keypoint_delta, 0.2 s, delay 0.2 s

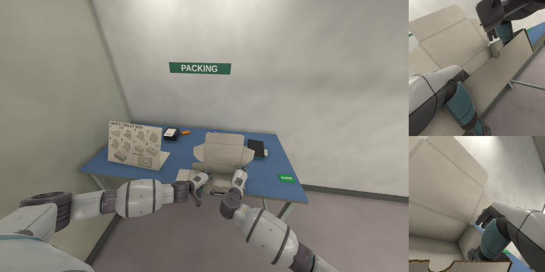R 214 678 528, 32 72 62, 44 -69 57, 72, tips 20 17 153, 30 109 154, 6 109 155. L 4 755 518, 19 94 29, -51 35 -79, 115, tips 22 8 151, 30 -124 155, 6 -130 155. Base. Head 17 36. Camera 1551, 0 58 81, 100 0 0

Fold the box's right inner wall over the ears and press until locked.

R499501501496508494506492507t501488500i499500500m500500500 L498511504503492498488515478t499500500i499512502m500510501
